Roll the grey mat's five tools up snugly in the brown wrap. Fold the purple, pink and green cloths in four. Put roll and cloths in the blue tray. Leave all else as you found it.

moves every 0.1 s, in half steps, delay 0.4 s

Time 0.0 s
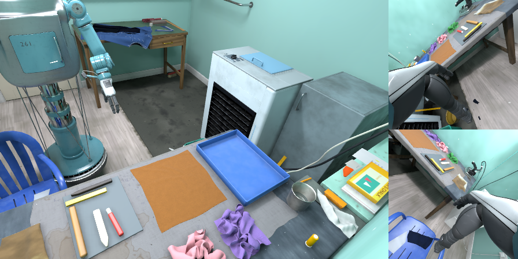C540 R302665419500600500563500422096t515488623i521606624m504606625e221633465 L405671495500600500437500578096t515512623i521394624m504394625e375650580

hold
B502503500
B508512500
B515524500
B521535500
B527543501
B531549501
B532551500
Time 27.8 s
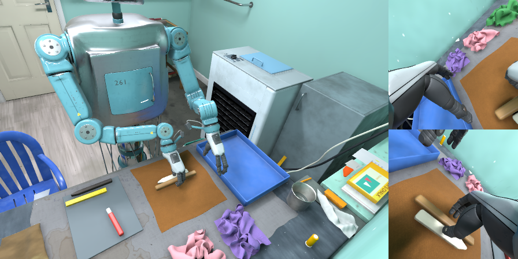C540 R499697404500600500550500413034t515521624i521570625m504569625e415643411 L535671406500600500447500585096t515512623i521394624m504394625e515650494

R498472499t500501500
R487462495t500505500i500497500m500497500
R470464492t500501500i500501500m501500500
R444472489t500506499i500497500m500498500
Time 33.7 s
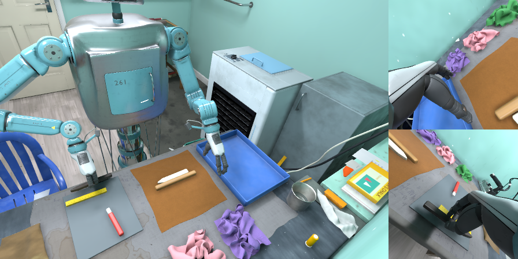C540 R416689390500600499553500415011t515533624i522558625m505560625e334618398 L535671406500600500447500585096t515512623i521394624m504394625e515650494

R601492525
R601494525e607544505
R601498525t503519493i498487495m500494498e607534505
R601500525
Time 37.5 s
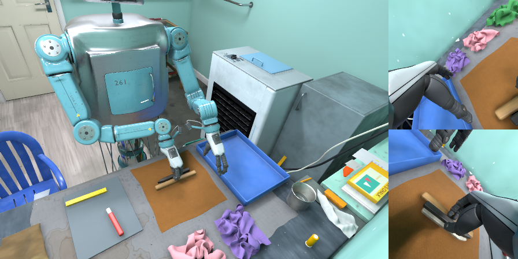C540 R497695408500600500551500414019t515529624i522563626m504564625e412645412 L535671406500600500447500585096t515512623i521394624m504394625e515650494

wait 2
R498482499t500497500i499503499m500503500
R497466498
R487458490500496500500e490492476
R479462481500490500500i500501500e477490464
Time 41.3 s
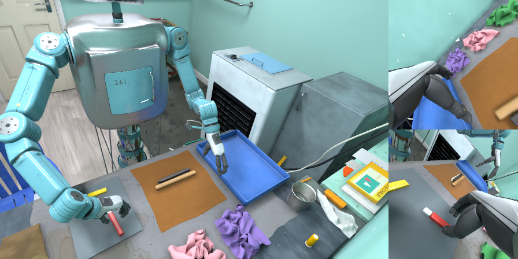C540 R446691352500600501578499562036t515522624i521572625m504572625e379618377 L535672406500600500447500585096t515512623i521394624m504394625e515650494

R498506499
R498514499
R500516500
R502516501
R502516501
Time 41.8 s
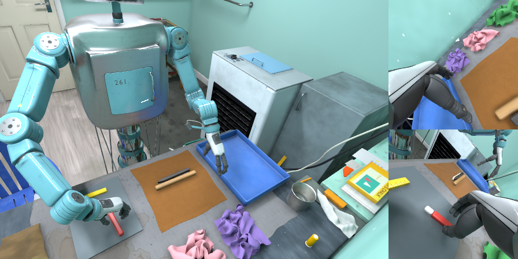C540 R446693352500600500578500562036t515522624i521572625m504572625e380619377 L535671406500600500447500585096t515512623i521394624m504394625e515650494

R500514500
R498508499
R500504500
hold
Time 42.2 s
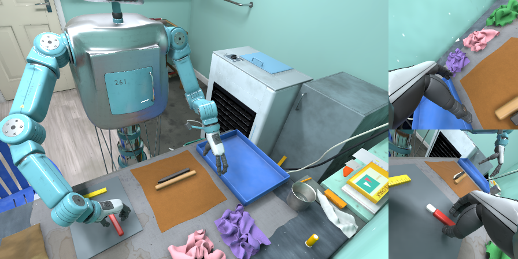C540 R446696352500600500578500562036t515522624i521572625m504572625e382620378 L535671406500600500447500585096t515512623i521394624m504394625e515650494

hold
Rt500503500i500498500m500497500
Rt500505500i500496500m500495500
Rm500495500
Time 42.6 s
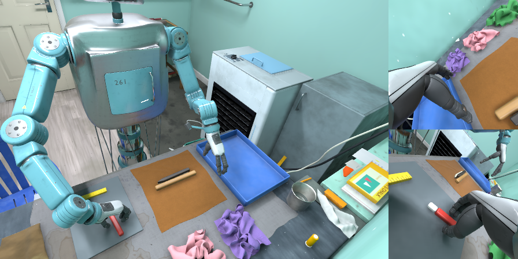C540 R446698352500600500578500562036t515522624i521572625m504572625e383621378 L535671406500600500447500585096t515512623i521394624m504394625e515650494

Rt500504500i500496500m500495500
Rt500504500i500496500m500495500
Rt500504500i500496500m500495500
Rt500504500i500496500m500495500
Rt500504500i500496500m500495500
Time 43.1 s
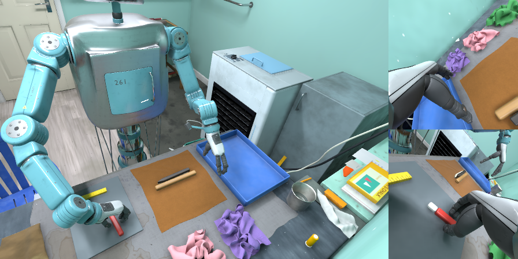C540 R446698352500600500578500562028t515526624i521569625m504568625e383621378 L535671406500600500447500585096t515512623i521394624m504394625e515650494

Rt500504500i500496500m500497500
Rt500499500i500496500m500500499
R500500500i500496500
Rt500505499i500499500m500497499
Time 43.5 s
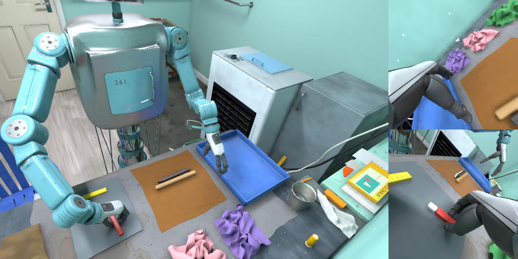C540 R446698352500600500578500562018t516530624i521564625m504562626e383621378 L535671406500600500447500585096t515512623i521394624m504394625e515650494

Rt501514496i500495498m500494498
Rt502521494i500491497m500493498
Rt502521493i499489496m500492497
hold
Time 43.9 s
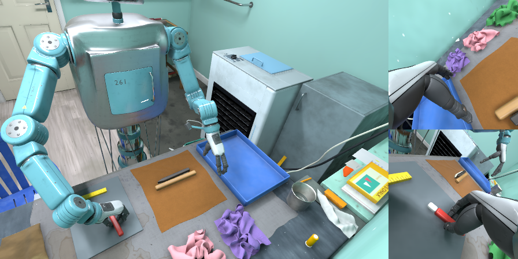C540 R446698352500600500578500562016t515529625i521560625m504561625e383621378 L535671406500600500447500585096t515512623i521394624m504394625e515650494

hold
R502484501e492486491
R502468501
R503460504
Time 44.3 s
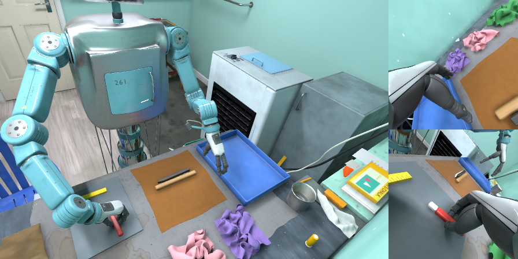C540 R446698352500600500578500562013t516533624i521560625m504560625e383621378 L535671406500600500447500585096t515512623i521394624m504394625e515650494

R506460510500502500500
R517462519500512500500
R527468529500524500500t500519494
R533476535500530500500
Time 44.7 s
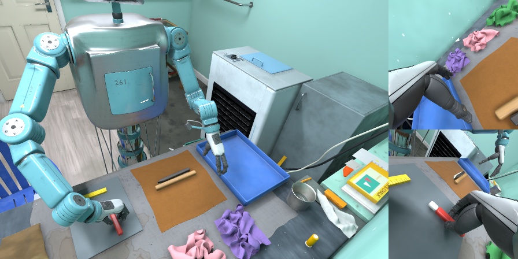C540 R446695352500600500578500562012t516533624i520561625m504560625e381619377 L535672406500600500447500585096t515512623i521394624m504394625e515650494

R536482538500534500500
R536488538500536500500
R537490537501538498500
R535492536501538498500
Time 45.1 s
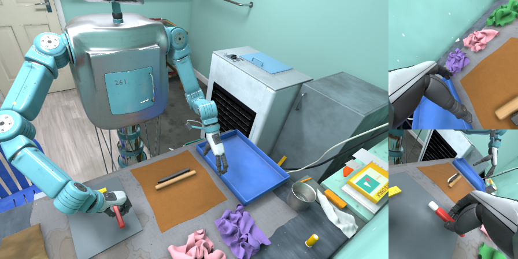C540 R450687356500600500584501555012t516533624i520560625m504560625e375616376 L535672406500600500447500585096t515512623i521394624m504394625e515650494

R535492536502536501500
R537494537502536501500e509496496
R537494537501536498500
R537496537501536498500
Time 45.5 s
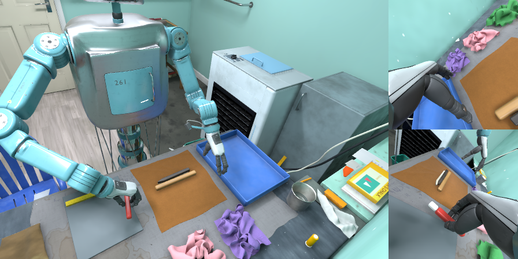C540 R457684364499600499595501532012t516533624i520560625m504560625e371615376 L535672406500600500447500585096t515512623i521394624m504394625e515650494

R537498537500536500500
R538498535500538500500
R536498534500538500500
R536500534500538500500
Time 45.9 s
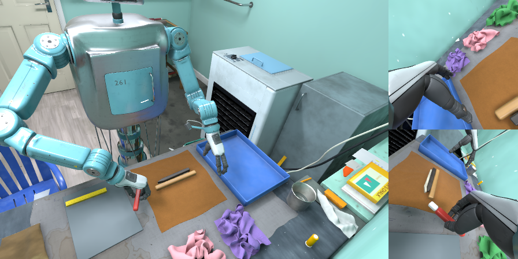C540 R465682371499600500600501506012t516533624i520560625m504560625e373615376 L535672406500600500447500585096t515512623i521394624m504394625e515650494

R536500534500536500500
R534502533500536500500
R532502532498536499500
R531504534498536499500
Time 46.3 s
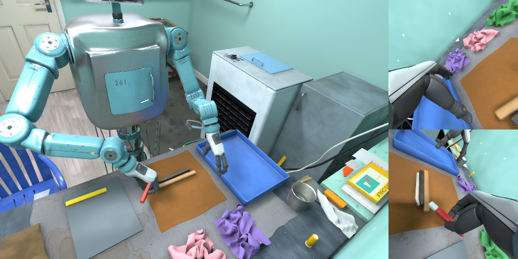C540 R473682379499600500598501480012t516533624i520560625m504560625e378621378 L535671406500600500447500585096t515512623i521394624m504394625e515650494

R534502533500536500500
R534504533500538500500e556524531
R533506535500536500500
R534506533500536500500
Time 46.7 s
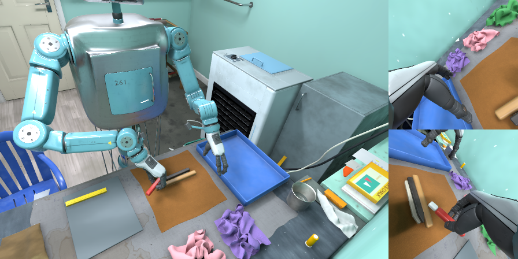C540 R480682386499600500589501455012t516533624i520560625m504560625e386629384 L535671406500600500447500585096t515512623i521394624m504394625e515650494

R536508534500536500500
R536510534498534499500
R536514534498528499500
R533518528500520500500
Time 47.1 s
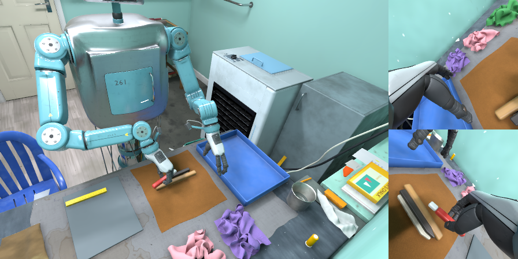C540 R486683392500600500576500435012t516533624i520560625m504560625e398635391 L535671406500600500447500585096t515512623i521394624m504394625e515650494

R524520518500510500500
R515524511500504500500t500518493m501491496
R506524506
R501516503
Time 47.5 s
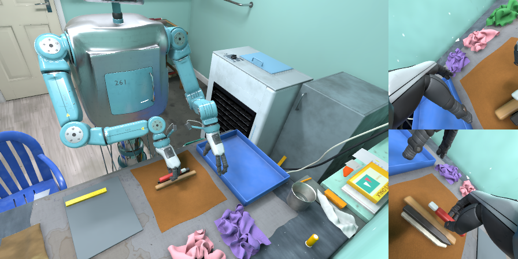C540 R494685399500600500557500418012t516533624i520560625m504560625e410639401 L535672406500600500447500585096t515512623i521394624m504394625e515650494

hold
hold
hold
R500504500
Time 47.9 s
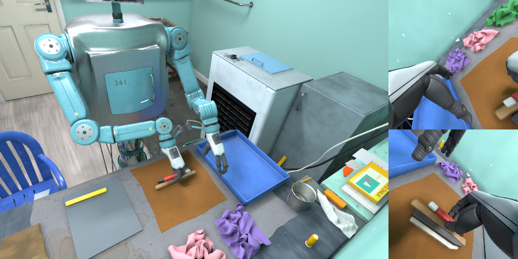C540 R498690403500600500551500414012t515533624i520560625m504560625e414640406 L535671406500600500447500585096t515512623i521394624m504394625e515650494

R500510500500498500500
R499514502
R497514501
hold
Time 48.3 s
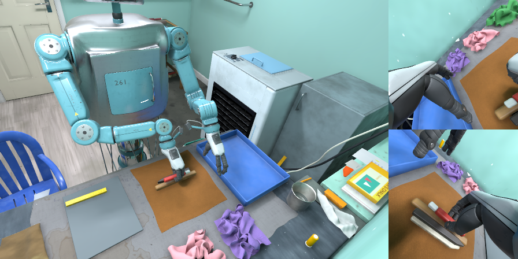C540 R498691403500600500551500414012t515533624i520560625m505560625e414640406 L535671406500600500447500585096t515512623i521394624m504394625e515650494

hold
Rt499517495i500489496
Rt500508498i500495498m500496498
Rt501500500i500501500m500501500
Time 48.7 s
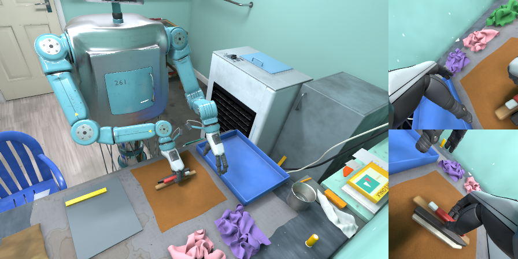C540 R498693403500600500552500414012t515533624i520560625m505560625e414641406 L535671406500600500447500585096t515512623i521394624m504394625e515650494

Rt500499500
Rt500499500i500502500m500502500
Rt500498500i500502500m500502500
Rt500497500i500503500m500503500
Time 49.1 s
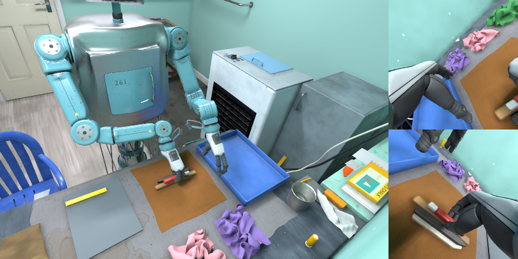C540 R498693403500600500552500414013t515532624i521560625m504560625e414641406 L535672406500600500447500585096t515512623i521394624m504394625e515650494

Rt499493500i500505500m500506500
Rt499492500m500505500
Rt499492500
hold
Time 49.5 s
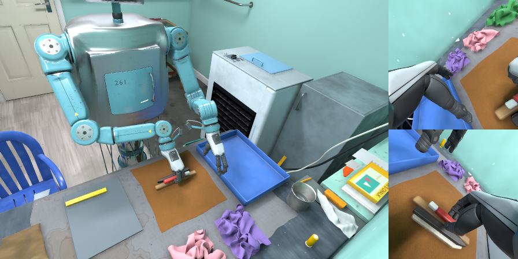C540 R498693403500600500552500414018t516531624i521564625m504563626e414641406 L535672406500600500447500585096t515512623i521394624m504394625e515650494

R500502500
hold
Rt500498501
Rt500499501
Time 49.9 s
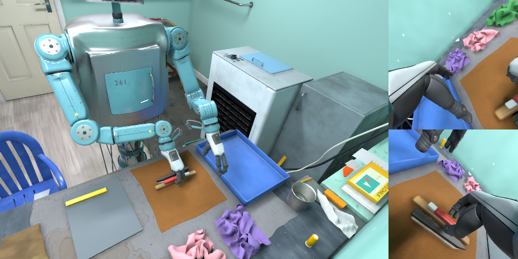C540 R498693403500600500552500414028t515525624i521568625m504568626e414641406 L535671406500600500447500585096t515512623i521394624m504394625e515650494

hold
R499496502
R497480501t500500501e500492488
R490468497t501495500i500505500m500504500
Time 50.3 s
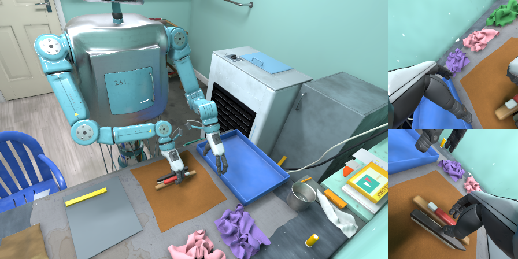C540 R498693403500600500552500414031t515523624i521568625m504569626e414641406 L535671406500600500447500585096t515512623i521394624m504394625e515650494

R477464492t501497500m500505500
R458470485
R432478478t500500499
R413484472t500501500
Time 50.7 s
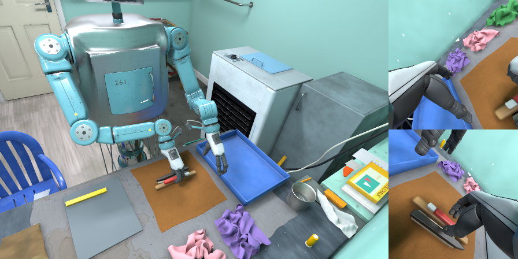C540 R498691403500600500552500414031t515522625i521568625m504569626e414640405 L535671406500600500447500585096t515512623i521394624m504394625e515650494

R404488467e409496462
R401492467e406490463
R401496467e402486470
R401498467e400482478
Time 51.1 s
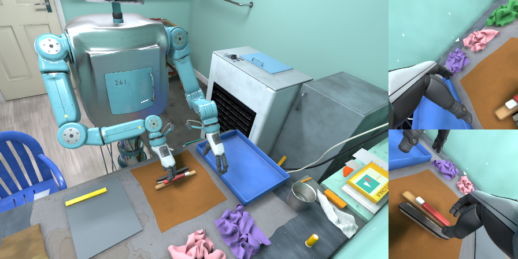C540 R487685400500600500552500414038t516520624i521573625m504573626e405640400 L535672406500600500447500585096t515512623i521394624m504394625e515650494

R401498467e400474483
R401500467e398468489
R402502470e398462493
R401506472e400454499
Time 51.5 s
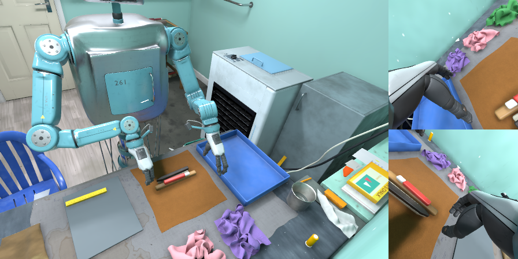C540 R466683393500600500552500414038t516521625i521573625m504574626e385639393 L535672406500600500447500585096t515512623i521394624m504394625e515650494

R399508471499502502500e402448502
R400510469
R402514470
R407518473
